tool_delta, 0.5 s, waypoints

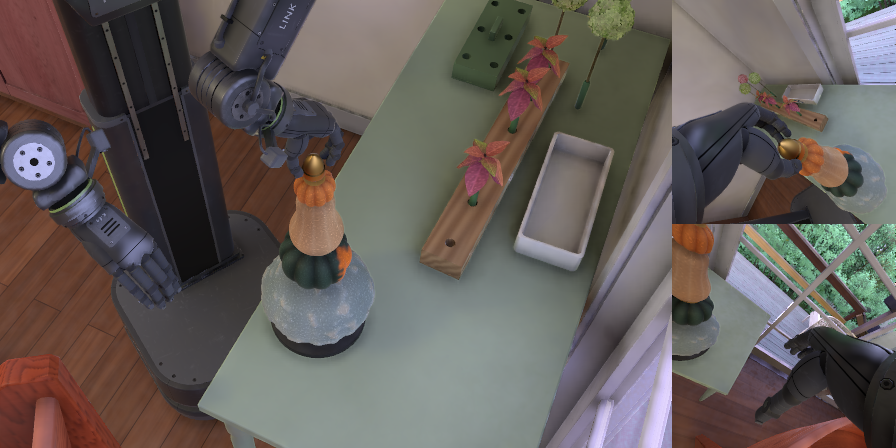R -241 805 496, 0 100 1, 84 0 -55, 81, tips 13 -10 103, 18 89 104, 3 89 105, -11 91 102, -24 88 86. L -27 759 635, 0 100 -1, -83 -1 -56, 32, tips 13 -17 105, 20 -62 105, 5 -62 106, -8 -33 56, -18 -32 50. Base. Camera 1179, 0 82 58, 100 0 0

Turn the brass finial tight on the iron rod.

R501500500500500499500t500500500i500500500m500500500r500500500l501500500 L500500500499500563475t499492500i500508500m500507500r500500500l500500500 B500500500
